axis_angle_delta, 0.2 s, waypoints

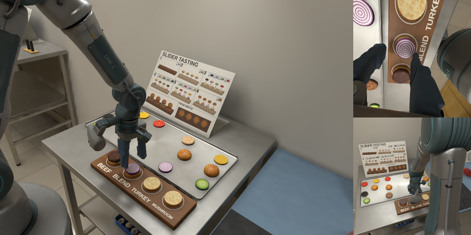R 299 -247 71, -8 7 -99, -76 64 10, 58. Base. Camera -321 -434 648, 85 4 -52, 8 -99 6

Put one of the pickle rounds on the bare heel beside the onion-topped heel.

position: -0.5 -5.2 0.9; rotation: 0.07 0.08 0.99 5.0
base: 0.0 0.0 0.0
